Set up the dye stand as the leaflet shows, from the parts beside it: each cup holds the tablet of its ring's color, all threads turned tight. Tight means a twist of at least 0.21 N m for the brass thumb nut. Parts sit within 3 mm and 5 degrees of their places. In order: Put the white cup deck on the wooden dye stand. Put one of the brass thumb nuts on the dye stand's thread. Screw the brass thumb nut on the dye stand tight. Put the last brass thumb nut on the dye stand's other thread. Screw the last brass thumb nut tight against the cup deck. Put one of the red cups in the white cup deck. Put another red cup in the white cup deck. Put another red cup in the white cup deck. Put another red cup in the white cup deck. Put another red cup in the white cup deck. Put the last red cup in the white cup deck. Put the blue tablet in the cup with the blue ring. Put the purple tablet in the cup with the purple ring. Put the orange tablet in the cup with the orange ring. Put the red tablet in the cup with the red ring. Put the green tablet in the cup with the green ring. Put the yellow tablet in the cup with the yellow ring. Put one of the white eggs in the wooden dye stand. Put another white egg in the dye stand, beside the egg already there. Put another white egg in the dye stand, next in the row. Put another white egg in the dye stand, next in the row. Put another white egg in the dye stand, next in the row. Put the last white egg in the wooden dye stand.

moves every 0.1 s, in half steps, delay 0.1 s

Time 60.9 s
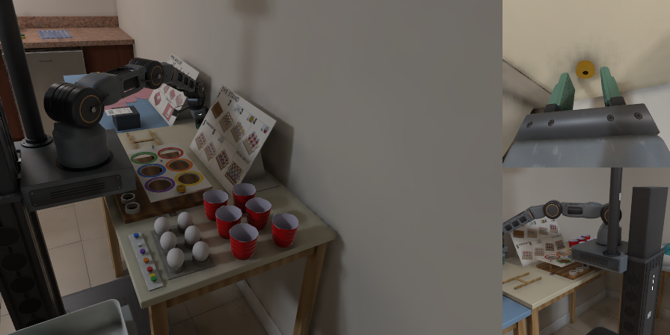C529 R451665633517598506466500594043e412583558

R500520500
R500514500
hold
hold
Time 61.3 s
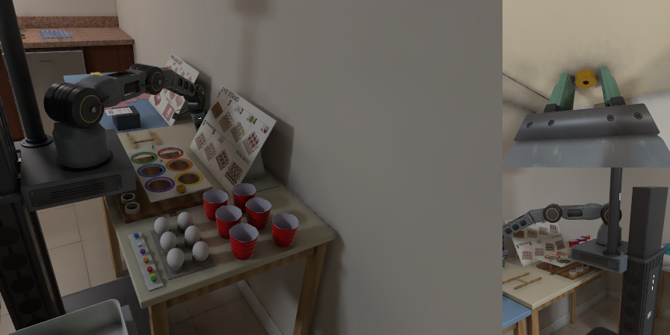C529 R451669633517598506468500595043e412586558

R500498500500500500460
R500500500500500500460
R500500500500500500460
R500500500500500500462
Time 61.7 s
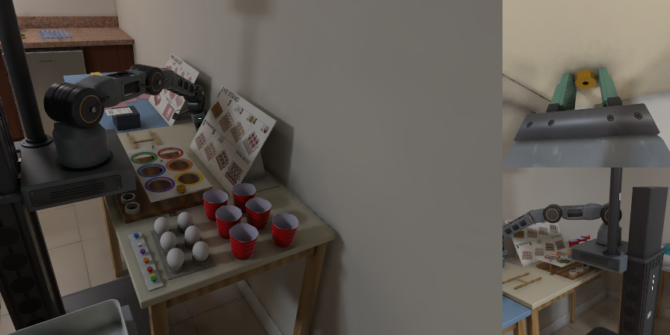C529 R451669633517598505468500595029e412586558

hold
hold
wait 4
R499484496500498500500
R496472493500492500500
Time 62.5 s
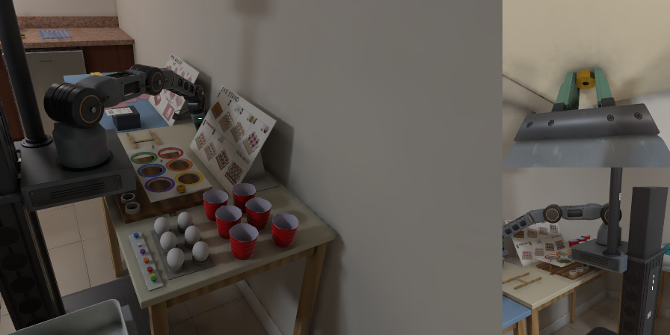C529 R451669633517598505467500595027e412584558

R487466476500482500500
R479470459500474500500
R472470447500466500500
R469474441498464500500
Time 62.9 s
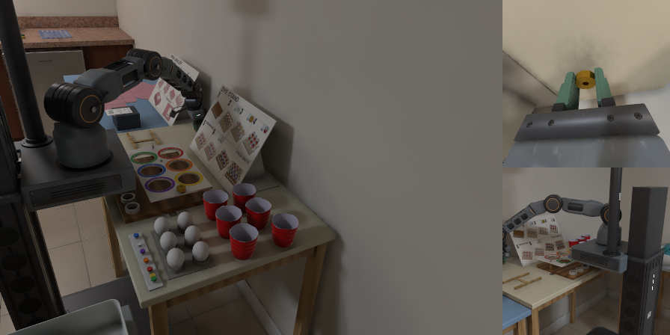C529 R447662627516598509453500588027e411565555

R466476438498464500500
R466478438498462500500
R467480440498462502500
R467482440498464502500
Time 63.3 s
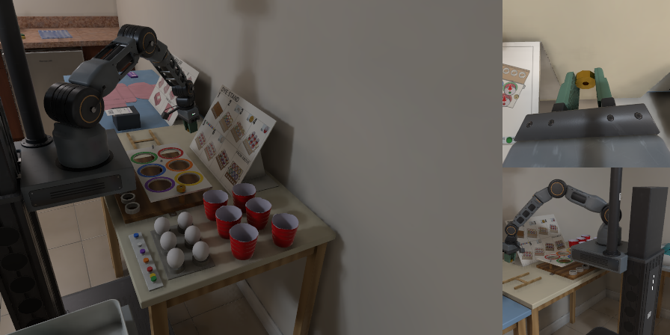C529 R440657614513598513430500571027e409548549

R466482438500464500500
R468484437500462500500
R469484439498462500500
R467484440498464500500
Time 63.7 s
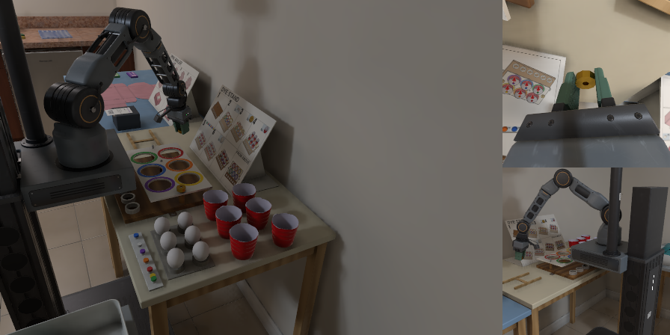C529 R432653600509598516412500548027e406537542

R466484438500464500500
R466486438500462500500
R468486437498462500500
R467488440498464500500
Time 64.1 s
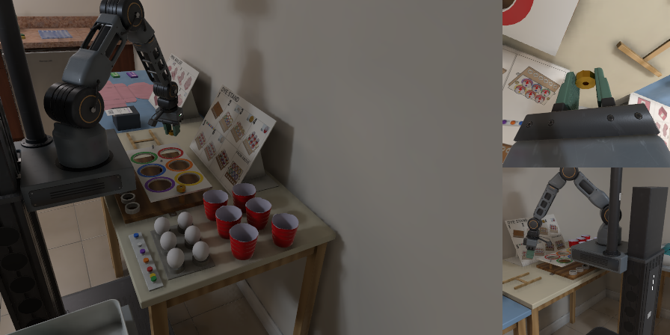C529 R425650587504598517402500522027e404528535

R466488438500462500500
R466490438500462500500
R466492438498464500500
R469496441498464500500
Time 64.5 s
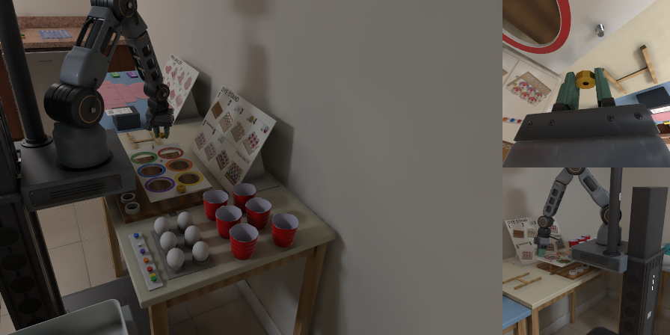C529 R417647573500598518400501494027e401522528

R476504452500470502500
R483508469500480502500
R492506483500488500500
R497502495
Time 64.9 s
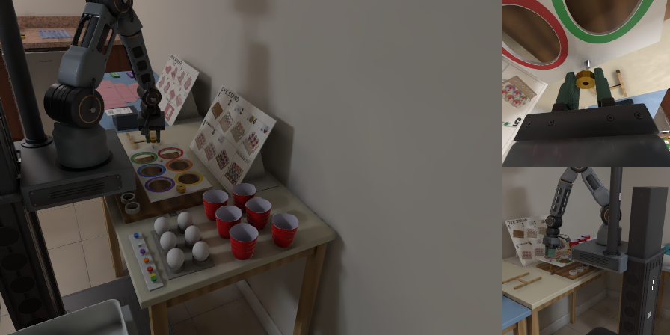C529 R412648564495598517403500475027e401520525

hold
hold
hold
R500500500
R498504502
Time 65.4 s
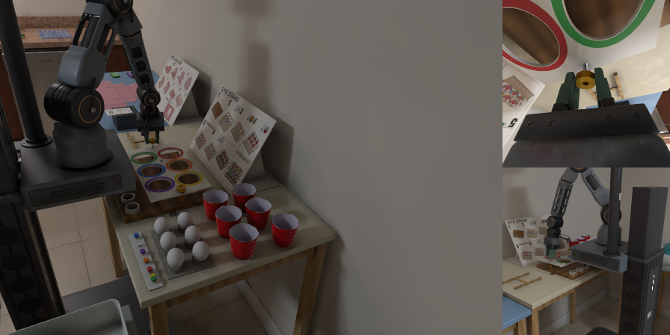C529 R412648564495598517403500474027e401521525

R497508505
R498510502
R500510500
R500510500
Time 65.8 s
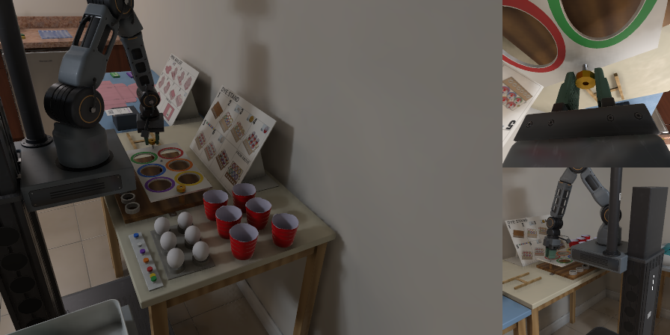C529 R412650565495598517403500474027e401522527

R500510500
R500510500
R500510500
R500508498
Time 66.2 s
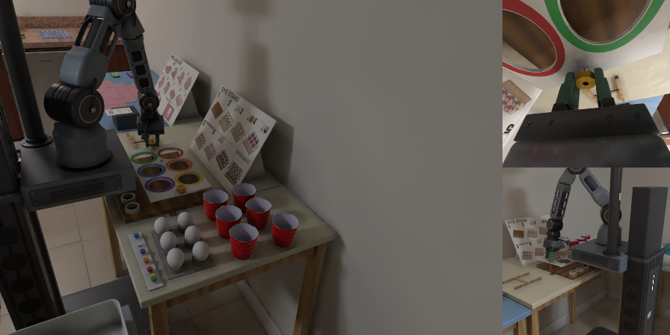C529 R412652565495598518403500474027e402524529

R500504498
R500500500
hold
hold
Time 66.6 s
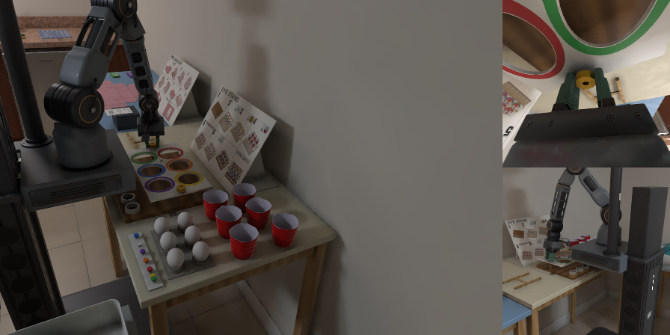C529 R412653565495598518403500474027e402524530

hold
hold
hold
R500500500500500500513
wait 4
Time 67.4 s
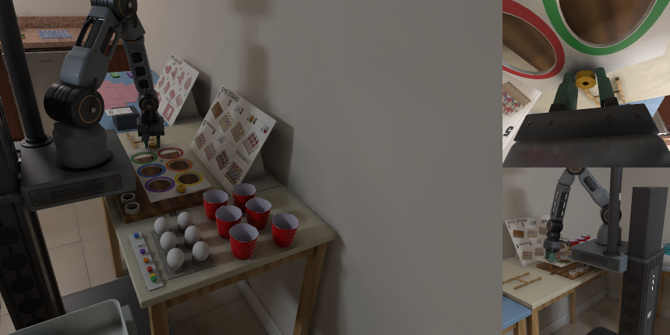C529 R412653565495598517403500474040e402524530

hold
hold
R498498498496500499500
R498498498489500498500
R500498498485500497500
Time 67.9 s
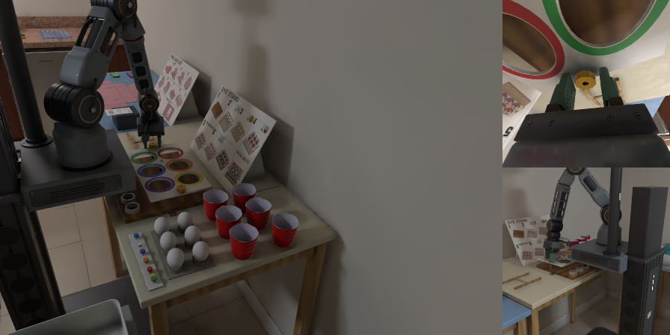C529 R411653564496599515403500474040e401524530

R503502495483500495500
R503504493480500494500
R502504498485500495500
hold
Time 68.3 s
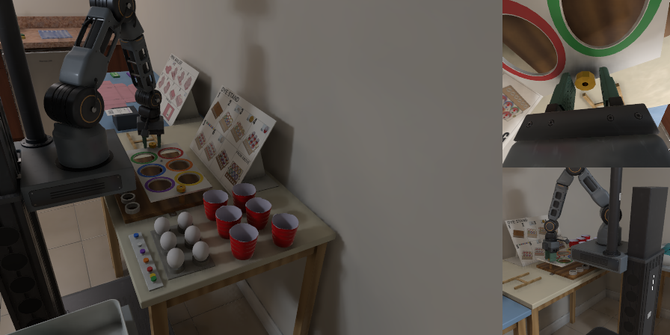C529 R412653563499600502403500474040e400525532

R502500498498502498500
R500500498500500500460
R500500500500500500500
hold
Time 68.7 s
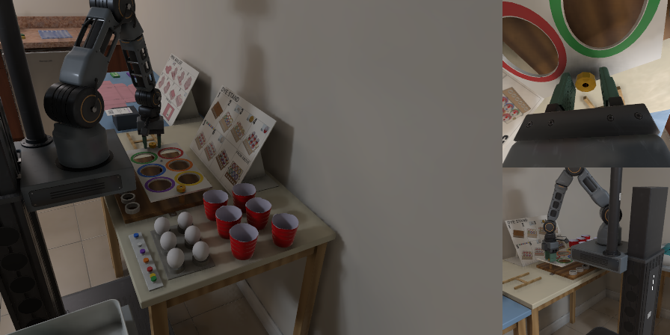C529 R412653563500600500403500474040e400525532

hold
hold
hold
hold
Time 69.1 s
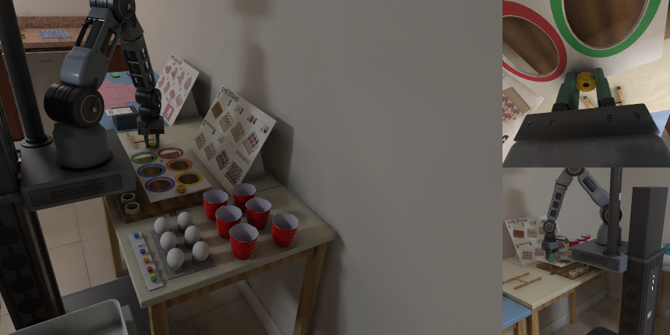C529 R412653563500600500403500474027e400525532

hold
R498500500500542500500
R498500500500584500500
R498500498500600500500
R498500498500602500500
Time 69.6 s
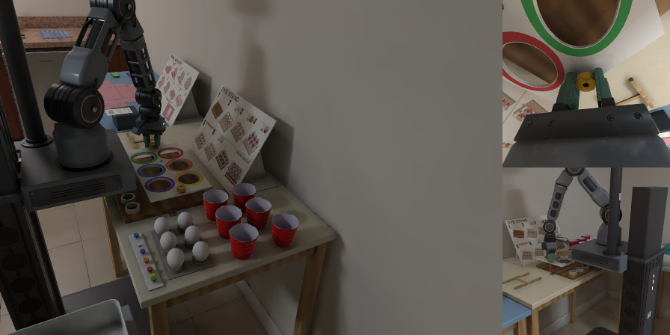C529 R412653563500600500403500524027e400525532

R498500498500602500500
R498500498500602500500
R496500501500602500500
R496500501500602500500
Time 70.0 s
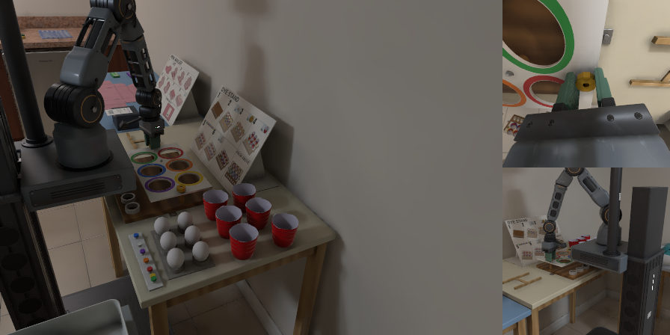C529 R413653563500600500446500584027e400525532

R496500501500602500500
R496500501500602500500
R496500501500604500500
R496500501500604500500
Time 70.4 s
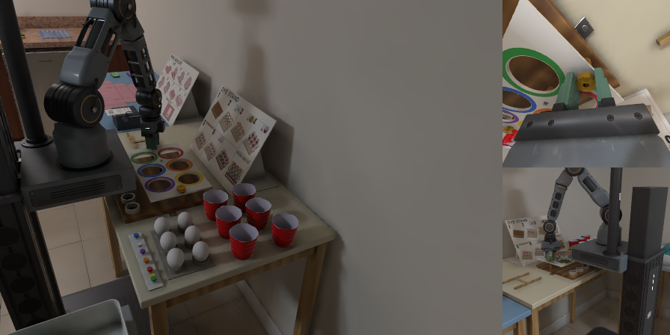C529 R413653563500600500520500598027e400525532

R497500503500602500500
R497500503500602500500
R497500503500602500500
R497500503500602500500
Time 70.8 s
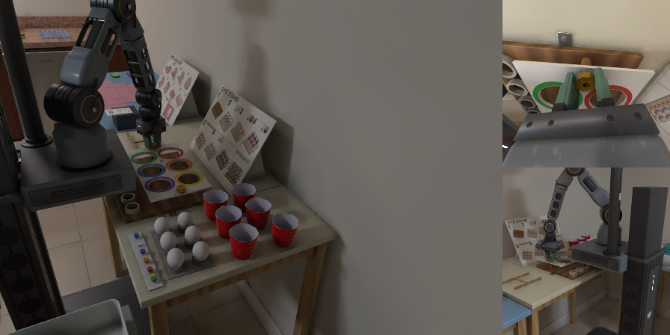C529 R412654563500600500582500557027e400525532

R497500505500602500500
R497500505500596500510
R497500505500560500500
R497500505500522500500
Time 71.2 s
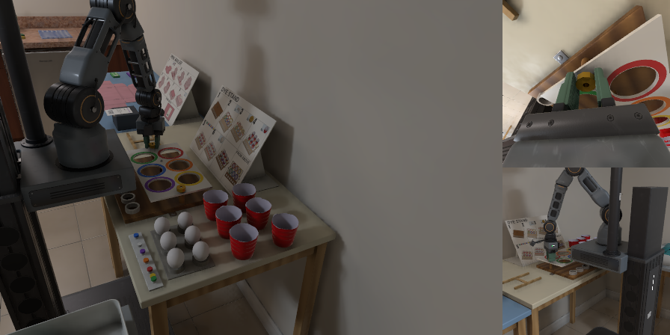C529 R412654563500600500600500496028e400525532

hold
hold
hold
R502500500500492500500
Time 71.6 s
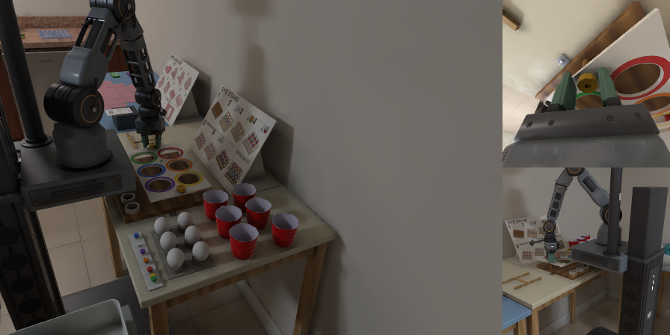C529 R412654563500600500600500495037e400525533

R500500500500456500500
R500500500500418500500
R500498500500400500500
R500498500500396500500
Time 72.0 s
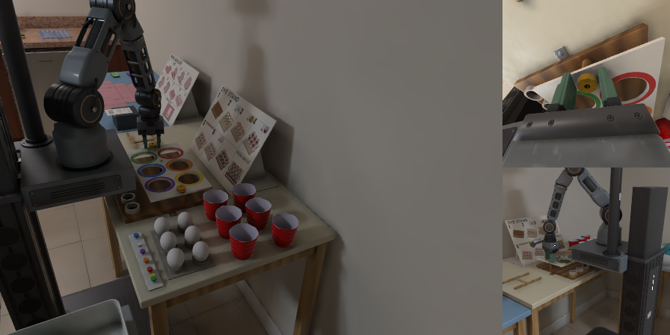C529 R412653564500600500589500545037e400525533

R500500500500396500500
R500500500500398500500
R500500500500398500500
R500500500500396500500
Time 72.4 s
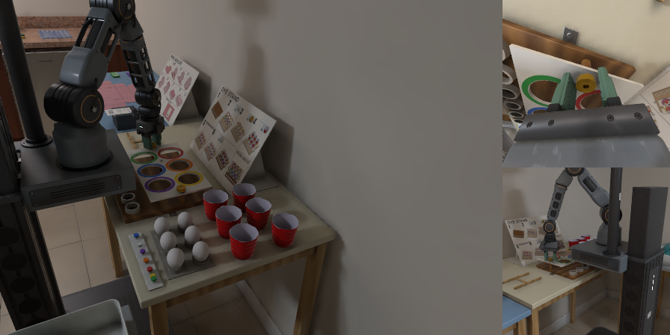C529 R412653564501600500531500595037e400525532

R500500498500396500500
R500500498500396500500
R500500500500398500500
R502500500498398500500
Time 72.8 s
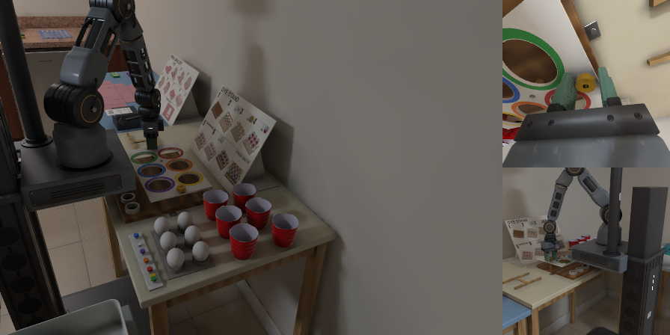C529 R412653563501600500454500589037e400525532

R502500500498398500500
R500500500500396500500
R500500500500396500500
R500500500500398500500
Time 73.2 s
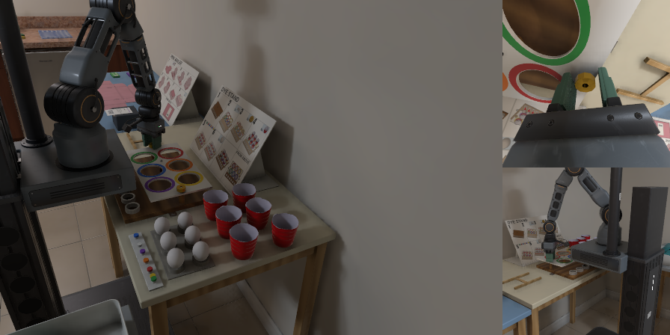C529 R412653563501600500405501531037e400525532

R500500500500396500500
R500500500500396500500
R500500500500398500500
R500500500500398500500
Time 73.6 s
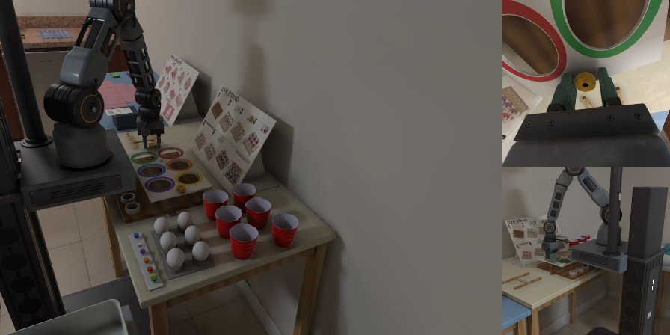C529 R412654563500600500411500455037e400525532

R500500500500398500500
R500500500500396500500
R500500500500396500500
R500500500500396500500
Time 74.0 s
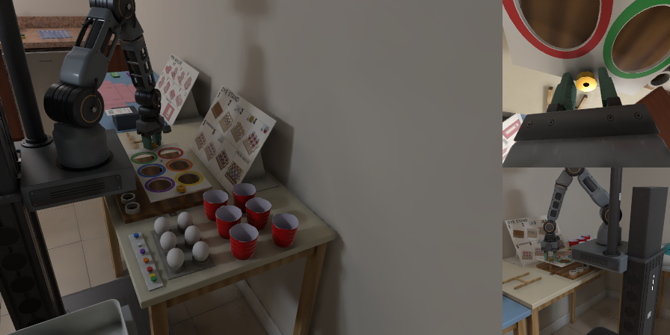C529 R412654563500600500469500405037e400525532

R500500500500396500500
R500500500500398500500
R500500500500398500500
R500500500500404500500
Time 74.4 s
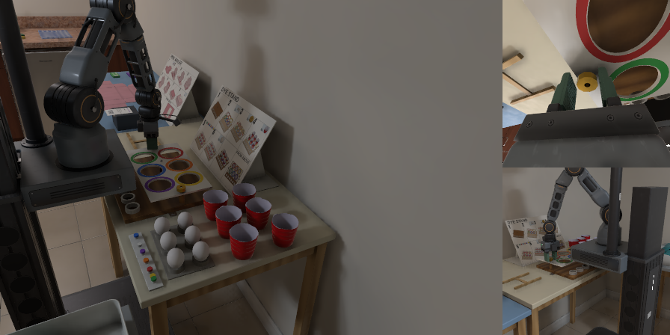C529 R412654564500600500545500411037e400525533

R500498500500440500500
R500498500500480500500
hold
R502500500500500500463
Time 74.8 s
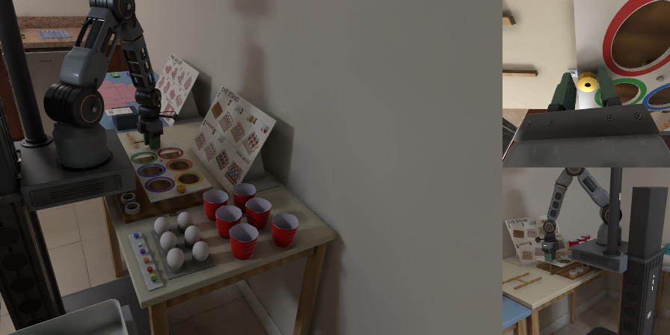C529 R412653564500600500567500426037e400525532

hold
hold
hold
hold
hold
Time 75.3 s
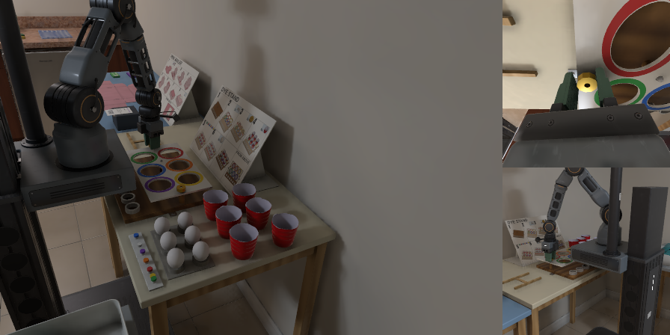C529 R412653563500600500567500426027e400525532

hold
hold
R498500500500544500500
R498500500500588500500
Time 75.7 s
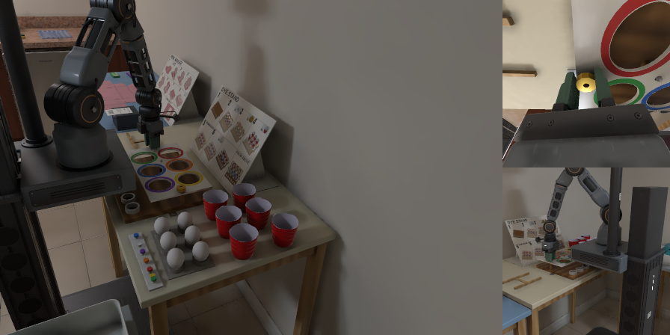C529 R412653563500600500557500418027e400525532

R498502500500604500500
R498502500500606500500
R497500503500604500500
R497500503500604500500
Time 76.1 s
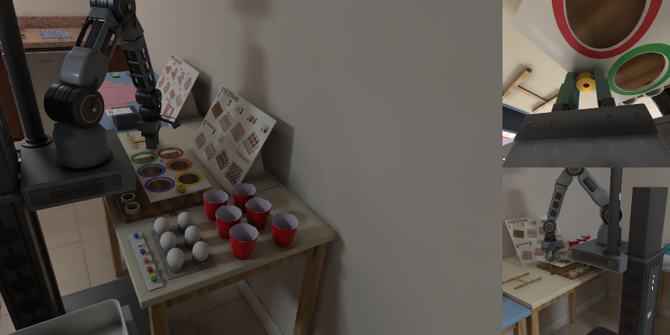C529 R412653563500600500483500401027e400525532

R497500503500604500500
R497500503500606500500
R497500503500606500500
R497500503500604500500
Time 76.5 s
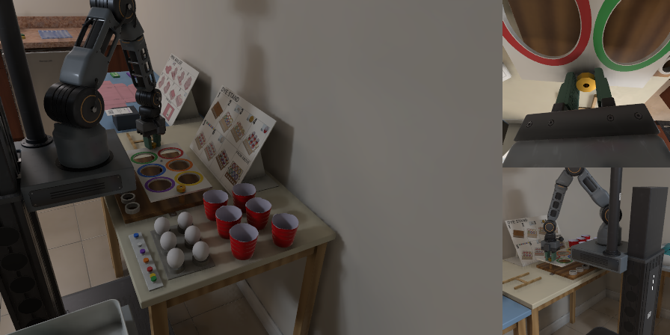C529 R412653563500600500418500442027e400525532

R498502502500606500500
R498502502500606500500
R498500502500606500500
R498500502500604500500
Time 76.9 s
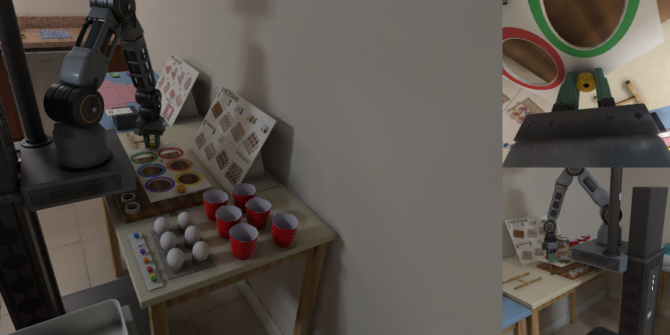C529 R412653563500600500402500517027e400525532

R498500502500604500500
R498500502500606500500
R498500502500606500500
R498500502500606500500
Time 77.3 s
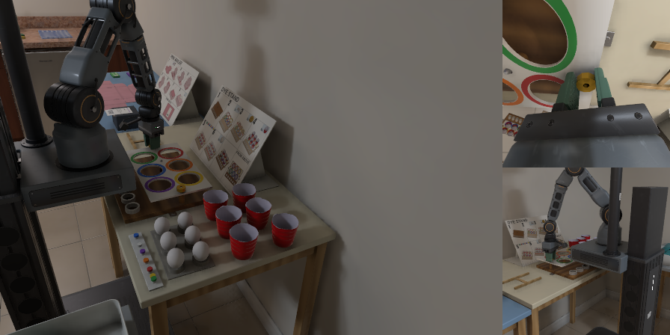C529 R412654563500600500443500582027e400525532

R498500502500604500500
R498502502500604500500
R498502502500606500500
R498502502500604500500
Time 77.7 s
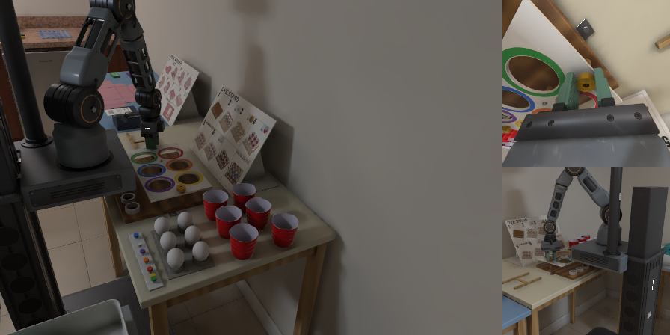C529 R412654563500600500527500596027e400525533

R498500502500604500500
R498500502500606500500
R498500502500606500500
R498500500500606500500
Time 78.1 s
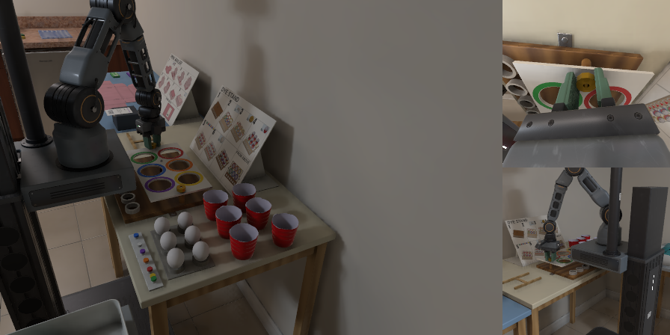C529 R412654563500600500582500557027e400525533

R498500500500606500500
R498500500500598500510
R498500500500562500500
hold
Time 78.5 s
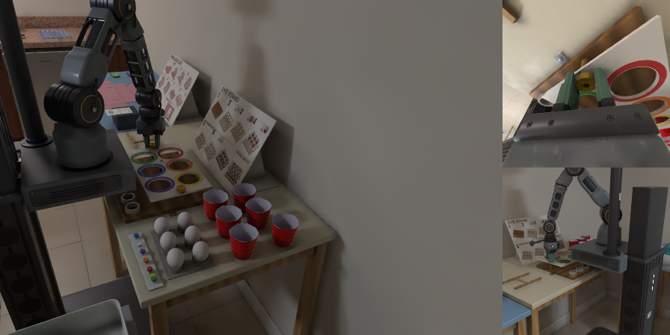C529 R412654563500600500600500495027e400525533

hold
hold
hold
R500500500500494500500
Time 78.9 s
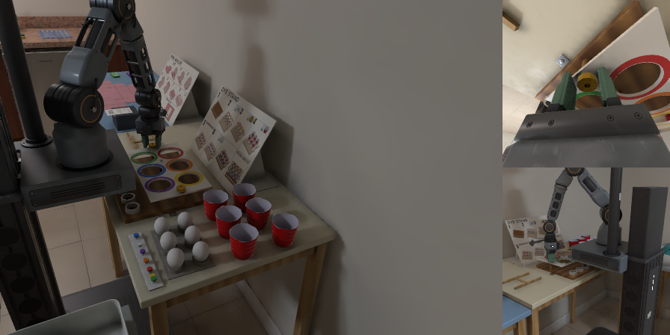C529 R412654563500600500600500494037e400525533

R500500500500458500500
R500500500500418500500
R500500500500398500500
R500500500500396500500
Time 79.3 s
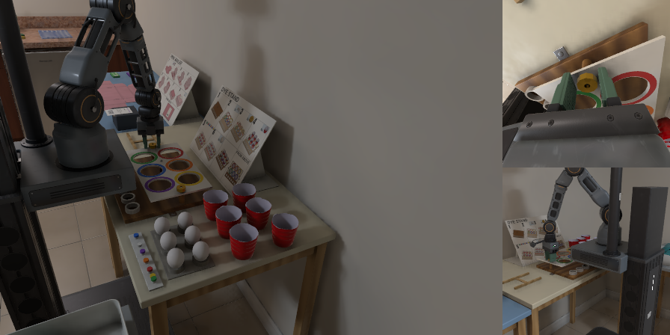C529 R412654563500600500590500544037e400525533

R500500500500398500500
R500500500500398500500
R500500500500396500500
R500500500500396500500
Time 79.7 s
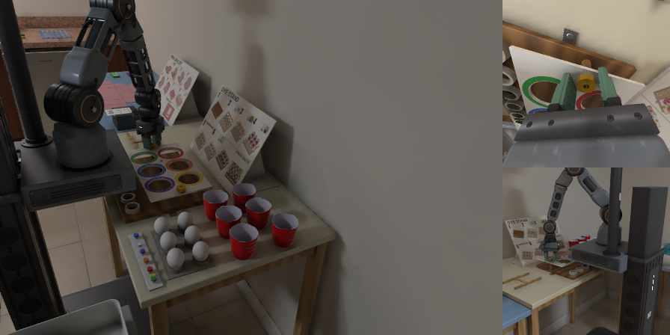C529 R412654563501600500532500595037e400525533

R500500500500396500500
R502500500498396500500
R502500500498396500500
R500500500500396500500
